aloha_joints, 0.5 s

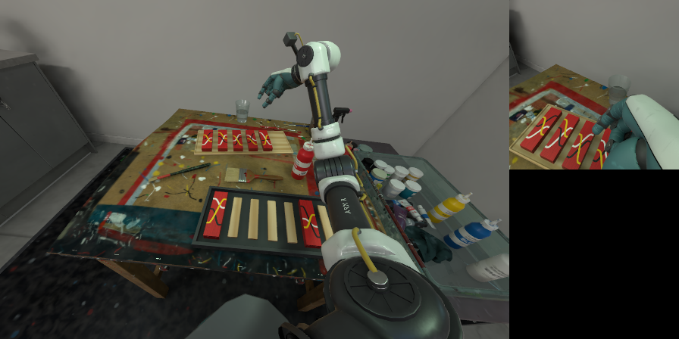R joints 63 53 87 61 -95 39, 572 -480 270, 23 50 -83, 90 -43 0, 36, tips 15 11 124, 15 82 126, 6 43 74, -10 40 66, -22 39 60. Torso joints 211. Base. Head -39 37. Camera 127 -57 510, 52 -50 -69, -62 -78 10
[1.106, 0.926, 1.523, 1.065, -1.664, 0.683, 0.38, 0.015, 0.011, 0.124, 0.015, 0.082, 0.126, 0.006, 0.043, 0.074, -0.010, 0.040, 0.066, -0.022, 0.039, 0.060, 0.211, 0.000, 0.000, 0.000, -0.680, 0.645]

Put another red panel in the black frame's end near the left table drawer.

[1.127, 0.733, 1.476, 0.584, -1.759, 1.046, 0.37, 0.015, 0.012, 0.124, 0.015, 0.082, 0.126, 0.006, 0.044, 0.074, -0.010, 0.040, 0.066, -0.021, 0.039, 0.060, 0.211, 0.000, 0.000, 0.001, -0.679, 0.645]
